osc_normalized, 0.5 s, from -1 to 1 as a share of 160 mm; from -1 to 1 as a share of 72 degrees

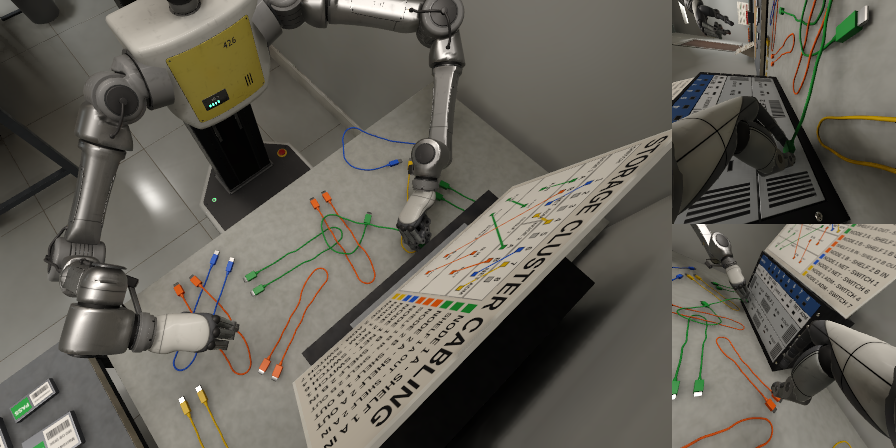R 621 -353 192, 13 22 -97, 67 70 25, 14, tips 15 29 134, 16 72 136, 7 47 80, -11 43 72. L 746 141 66, 73 -5 -68, 3 100 -4, 4, tips 16 -37 134, 17 -65 135, 7 -49 67, -11 -47 59. Base. Camera 830 -220 941, -29 24 -93, 65 76 -1

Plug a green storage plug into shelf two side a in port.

[0.000, 0.001, 0.000, 0.000, 0.000, 0.000, 0.72, 0.000, 0.000, 0.000, 0.000, 0.000, 0.000, 0.000, 0.000, 0.000, 0.000, 0.000, 0.000, 0.023, 0.002, -0.004, 0.001, 0.002, -0.001, 1.00, 0.009, -0.067, -0.033, 0.010, 0.061, -0.031, 0.000, 0.000, 0.007, 0.000, 0.000, 0.007, 0.000, 0.000, 0.000]
